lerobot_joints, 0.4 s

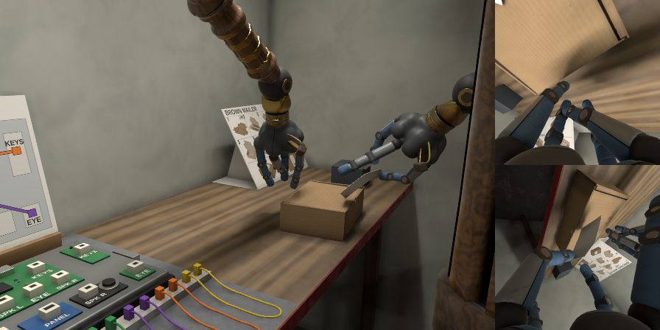R joints -30 -43 25 118 7 -31 13, 459 -345 169, 74 2 -67, 67 2 74, 24, tips 0 -22 179, 146 0 158, 0 21 179, -146 0 157. L joints -5 63 -115 55 68 -36 26, 680 -210 104, 22 -27 -94, -58 74 -34, 0, tips 0 -27 161, 32 -5 189, -1 -35 190, -32 -3 189. Torso joints 618. Base. Camera -224 484 401, 82 -53 -22, -54 -84 1
{"right_j1.pos": -30.4, "right_j2.pos": -42.5, "right_j3.pos": 24.6, "right_j4.pos": 117.9, "right_j5.pos": 6.8, "right_j6.pos": -31.0, "right_j7.pos": 12.7, "right_grip.pos": 12, "right_thumb_x.pos": 0.0, "right_thumb_y.pos": -22.4, "right_thumb_z.pos": 178.9, "right_index_x.pos": 145.9, "right_index_y.pos": 0.0, "right_index_z.pos": 157.8, "right_middle_x.pos": -0.4, "right_middle_y.pos": 20.8, "right_middle_z.pos": 178.6, "right_ring_x.pos": -146.2, "right_ring_y.pos": 0.3, "right_ring_z.pos": 157.4, "left_j1.pos": -5.4, "left_j2.pos": 62.6, "left_j3.pos": -115.3, "left_j4.pos": 54.9, "left_j5.pos": 67.7, "left_j6.pos": -36.3, "left_j7.pos": 26.4, "left_grip.pos": 0, "left_thumb_x.pos": 0.0, "left_thumb_y.pos": -26.8, "left_thumb_z.pos": 161.1, "left_index_x.pos": 31.6, "left_index_y.pos": -4.8, "left_index_z.pos": 189.4, "left_middle_x.pos": -1.3, "left_middle_y.pos": -35.0, "left_middle_z.pos": 189.9, "left_ring_x.pos": -31.9, "left_ring_y.pos": -3.1, "left_ring_z.pos": 189.1, "t1.pos": 618.0, "forward.pos": 0.0, "left.pos": 0.0, "turn_left.pos": 0.0}

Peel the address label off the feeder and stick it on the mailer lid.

{"right_j1.pos": -23.0, "right_j2.pos": -31.3, "right_j3.pos": 19.1, "right_j4.pos": 116.2, "right_j5.pos": -5.7, "right_j6.pos": -37.8, "right_j7.pos": 16.3, "right_grip.pos": 12, "right_thumb_x.pos": 0.0, "right_thumb_y.pos": -22.9, "right_thumb_z.pos": 178.9, "right_index_x.pos": 145.8, "right_index_y.pos": 0.0, "right_index_z.pos": 157.8, "right_middle_x.pos": -0.4, "right_middle_y.pos": 21.1, "right_middle_z.pos": 178.7, "right_ring_x.pos": -145.5, "right_ring_y.pos": 0.3, "right_ring_z.pos": 157.5, "left_j1.pos": -5.5, "left_j2.pos": 64.9, "left_j3.pos": -113.5, "left_j4.pos": 55.9, "left_j5.pos": 74.9, "left_j6.pos": -40.7, "left_j7.pos": 19.3, "left_grip.pos": 0, "left_thumb_x.pos": 0.0, "left_thumb_y.pos": -27.7, "left_thumb_z.pos": 160.3, "left_index_x.pos": 31.8, "left_index_y.pos": -4.9, "left_index_z.pos": 189.4, "left_middle_x.pos": -1.3, "left_middle_y.pos": -33.0, "left_middle_z.pos": 189.5, "left_ring_x.pos": -31.9, "left_ring_y.pos": -3.2, "left_ring_z.pos": 189.1, "t1.pos": 617.8, "forward.pos": 0.0, "left.pos": 0.0, "turn_left.pos": 0.0}
